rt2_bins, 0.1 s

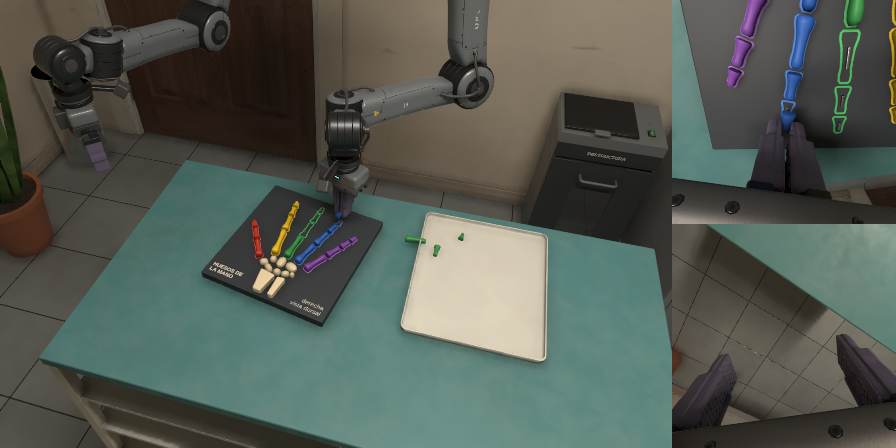R 584 -277 187, 0 0 -100, 52 85 0, 94. L 351 181 60, 0 0 -100, -12 -99 0, 8. Base. Camera 1099 608 892, -60 -36 -72, -51 86 0

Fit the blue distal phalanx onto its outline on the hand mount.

0 128 128 128 128 128 128 0 128 128 127 128 128 128 255 128 128 128
